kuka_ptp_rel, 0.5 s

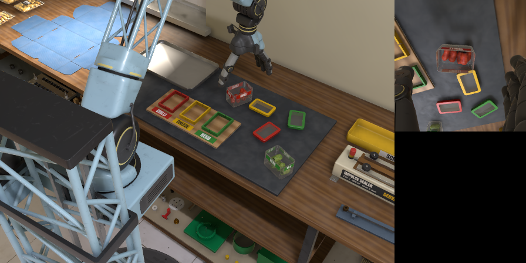R joints -6 42 -13 99 12 41 16, 747 -34 134, -1 0 -100, 88 -48 -1, 152, tips 0 -92 176, 30 91 178, 0 90 179, -30 91 178. Torso joints 488. Base. Camera -445 -563 1119, 61 37 -70, 52 -86 0

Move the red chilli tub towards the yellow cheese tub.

PTP_REL {A1 2.06, A2 -0.52, A3 3.18, A4 0.58, A5 -3.22, A6 -0.72, A7 -9.89}
GRIP(128.3)
SET_thumb({thumb_x 0.0, thumb_y 16.6, thumb_z 0.8})
SET_index({index_x 0.0, index_y -16.5, index_z 0.3})
SET_middle({middle_x 0.0, middle_y -16.9, middle_z -0.3})
SET_ring({ring_x 0.0, ring_y -16.5, ring_z 0.4})
